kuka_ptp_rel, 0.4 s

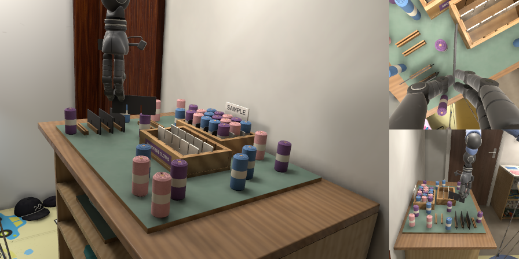R joints 113 9 -117 125 -62 6 -53, 537 55 156, 2 -4 -100, -27 -96 4, 0, tips 0 -10 176, 15 9 178, -15 9 177. Torso joints 716. Base. Camera 479 -918 339, 29 92 -28, 96 -28 8

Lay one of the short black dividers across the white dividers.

PTP_REL {A1 2.31, A2 7.08, A3 -5.48, A4 -1.10, A5 2.10, A6 -1.45, A7 -31.10}
SET_torso({t1 1.8})
